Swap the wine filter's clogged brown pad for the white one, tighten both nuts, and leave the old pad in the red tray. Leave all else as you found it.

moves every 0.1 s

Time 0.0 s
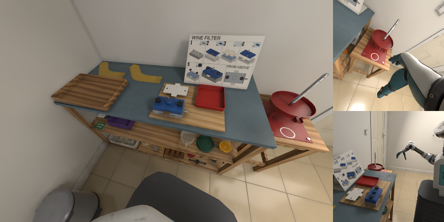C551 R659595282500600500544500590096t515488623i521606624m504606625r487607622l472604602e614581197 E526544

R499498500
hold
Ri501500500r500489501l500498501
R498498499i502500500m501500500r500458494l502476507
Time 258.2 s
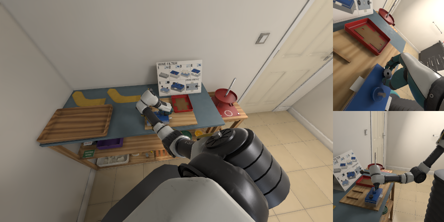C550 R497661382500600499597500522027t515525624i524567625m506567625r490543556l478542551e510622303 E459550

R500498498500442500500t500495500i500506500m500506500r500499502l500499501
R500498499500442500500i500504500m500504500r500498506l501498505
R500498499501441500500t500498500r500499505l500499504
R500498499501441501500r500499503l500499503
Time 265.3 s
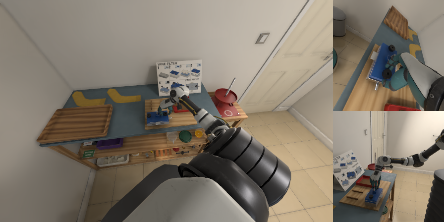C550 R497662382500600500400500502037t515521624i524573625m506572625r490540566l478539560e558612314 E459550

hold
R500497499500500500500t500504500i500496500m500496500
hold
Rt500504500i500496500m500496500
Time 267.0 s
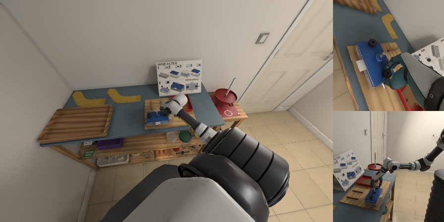C550 R497661382500600499437500578023t515528624i525566625m506566625r490540558l479540553e558621299 E459550

R499499500500557499500t503520494m500490496
R499499500500558499500r499501499l500501499
R499499500500559498500l500501499
R500499500500558498500r500501499
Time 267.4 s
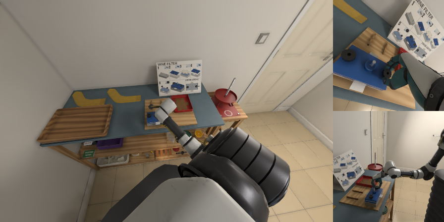C550 R497661383499600499507501600024t515527624i525565625m506566625r490541557l478541551e538630292 E459550

R500499500500559499500t502521493r500502499
R500499499500559499500
R500499499500559499500
R500499499499558499500t502524492i498490497m500489496
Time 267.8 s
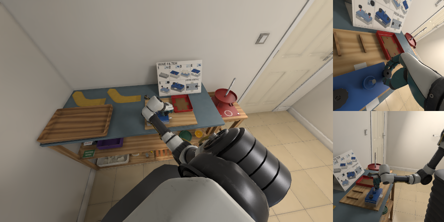C550 R497662383499600500574500567024t515527624i524565625m506566625r490543556l478541551e518627296 E459550

R500499499499559499500i498489497
R500498499499553499500t503524492
R500498499500534499500
Rt504523493i498490497m499489496
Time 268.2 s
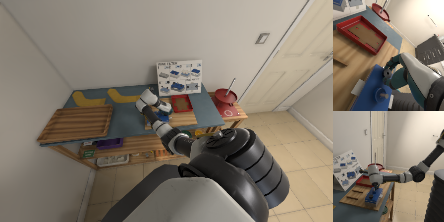C550 R497662383500600500599500511023t514527624i525565625m506566625r490543556l478541551e506618308 E459550

hold
Rt504521493i498491497m500490496
Rt504519495i498492498m500492497
Rt501509498i499496499m500496499
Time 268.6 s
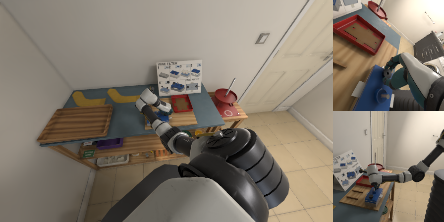C550 R497662383500600500600500506024t514527624i524565625m506566625r490543556l478541551e506618308 E459550

R500498498500498500500t499500500i500501500m499500500
R500499499500484500500t500498500i500502500m500503500
R500499499500464500500t500496500i500504500m500504500
R500499498500448500500t500495500i500506500m500506500r500499502l500499502
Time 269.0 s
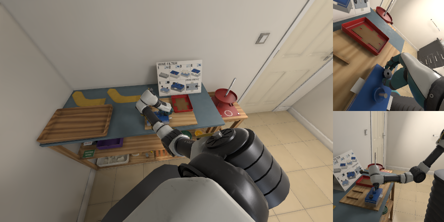C550 R497662383500600500597500525030t514524624i524568625m506569625r490543556l478541551e509621304 E459550

R500498497500442500500t500495500m500504500r500500504l501498505
R500498498500441500500t501498500r500499504l500499504
R500498499500442500500r500497504
R500498500500442501500i499500500r500498504l500500502
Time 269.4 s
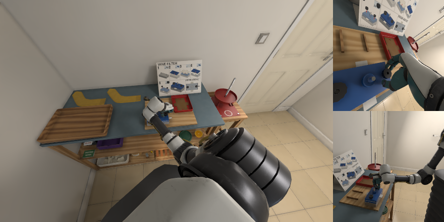C550 R497662383501600499561500580038t515520624i524573625m506573625r490542560l478540555e523629294 E459550

R500498500500442501500r500499505
R500498499500442501500
R499498499500442501500l500500502
R499498499500442501500r500500501
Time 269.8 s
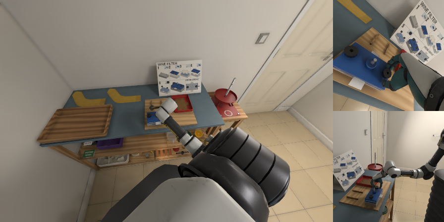C550 R497662383502600499479501598038t515520624i523573625m506573625r490540565l478540557e545628293 E459550

R499497499500444502500
R499498499500445502500l501500501
R499498500499447502500
R499498500499449501500
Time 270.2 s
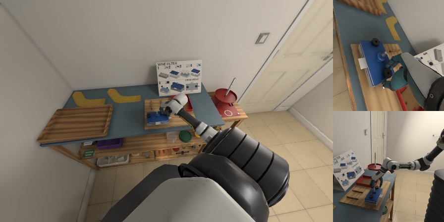C550 R497662382501600500419501559038t515520624i523573625m506573625r490540566l479540559e561618303 E459550

R499497500499450501500
R499497500499452501500
R499496500499467502500
hold
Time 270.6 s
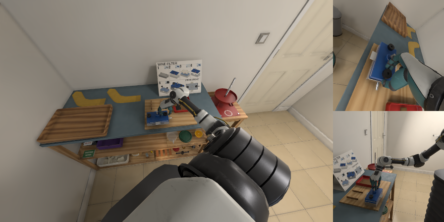C550 R497662382500600500400500505038t515520624i523573625m506573625r490540566l479540559e558612314 E459550

hold
hold
Rt500506500i500495500m501494500
Rt500503500i500499500m500499500
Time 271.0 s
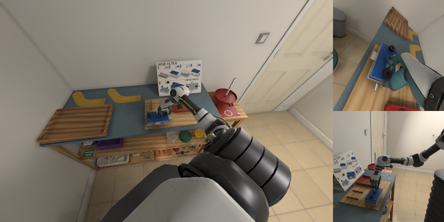C550 R497661382500600500400500502035t515522624i523571625m506572625r490540566l479540559e558612314 E459550

Rt501514497i500494499m500494498r500500498l500500499
Rt500504500i500496500m500495500r499500500l500499501
Rt500498501m500496501r500500501
Rt500505499m500499500r500500501l500500501
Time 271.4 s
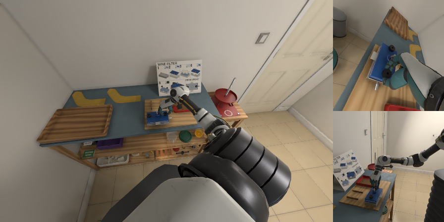C550 R497661382500600499400500502027t515525624i524567625m506567625r490540566l479539560e558612314 E459550

Rt502521494i499493498m500493497r500500497l501501498
Rt503534487i498487496m499487494
R499499499500503500500t504534486i498485495m499486494r500500497l501500497
R499499499500518499500t504535485i498483494m499484493r500500497l500500498
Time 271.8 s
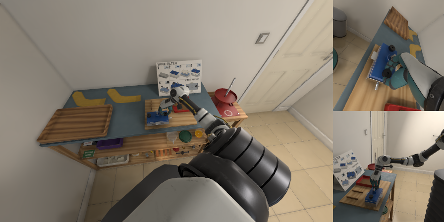C550 R497662382500600499400500503023t515528624i523567625m505566624r490540563l479540557e558612314 E459550

R499499499501536499500l500500498
R499499499501548499500r500500497l500500498
R499499499501551500500r500500497l501501498
R499499500501552500500
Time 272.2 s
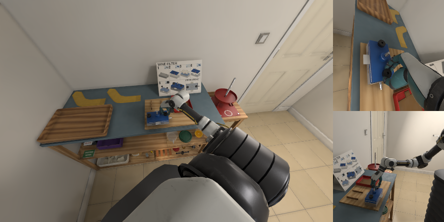C550 R497662382501600499416501553022t515529624i524566625m505566624r490540560l479540554e562616305 E459550

R499499500501553500500r500501497l500501498
R499499500501555499500
R499499500501558499500
R499499500501559499500i497483494r500501499l500501498
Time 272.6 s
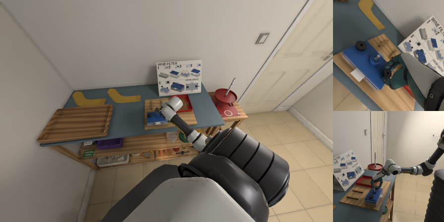C550 R497662382500600499471501596023t516529624i524566625m505566624r490541557l478541552e549627294 E459550

R499499500500559499500
R500499500500559499500
R500499500500559499500t503534485r500501499
R500499500500559498500
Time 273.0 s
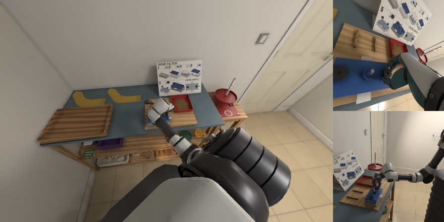C550 R497662383499600500545501589023t515528624i523566625m505566624r490542556l478542551e527630293 E459550

R501499500500559498500
R501499499500559499500
R501499499500559499500
R502499498500551499500
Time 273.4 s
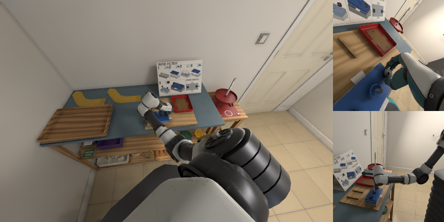C550 R497662383500600500594500533022t509529623i524565624m505567624r490542556l478542551e510622303 E459550

R502498497499532499500t512534486i498485495m500482493r499501500
hold
Rt517534486
hold
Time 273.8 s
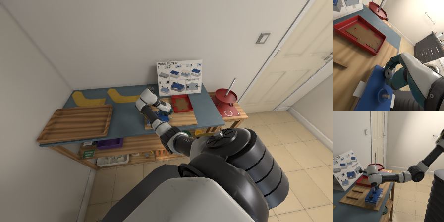C550 R497662383501600500600499507022t506529623i525564624m506568625r490543556l478542551e506618308 E459550

Rt515530489i497488496m500484494
Rt506513497i498495499m500493498
Rt499500500i500501500m499501500
Rt499498500i500502500m499503500
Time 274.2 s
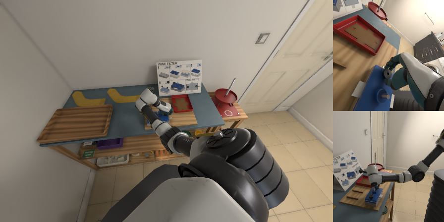C550 R497662383501600500600499506025t507527624i524565625m506568625r490543556l478542551e506618308 E459550

Rt499497499i500504500m499505500
Rt502485499i500515500m500514500r500498503l500499503
Rt506472499i500526500m500524500r501497504
Rt506468500i500533500m501532500r500499506l501498506
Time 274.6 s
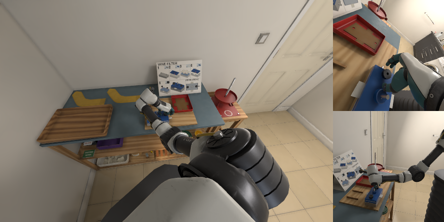C550 R498662383501600499600499506063t509510624i525587626m506589626r490540559l478541553e506618309 E459550

Rt505476500i499524499r500500504l500499503
Rt507476497r500500502l500500503
Rt508476494i499503499r500500502l500500502
Rt506475492r500500502
R493498499t506473491r500500502
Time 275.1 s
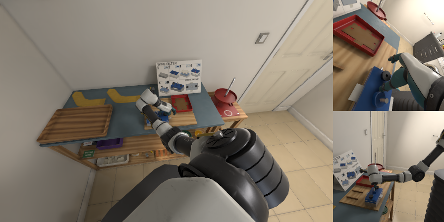C550 R498662382502600499600498506090t515501626i524606624m507606625r490541564l478540558e506618308 E459550

Rt505471489r500500502l501500501
Rt505469488
Rt504468487
Rt504467486l500499501
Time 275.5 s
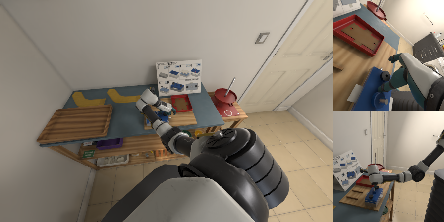C550 R498662382502600499600498506093t517499626i524606624m507606625r490541566l479540559e505618308 E459550

Rt503466485
Rt504464484
Rt503465484
hold
Rt502466485
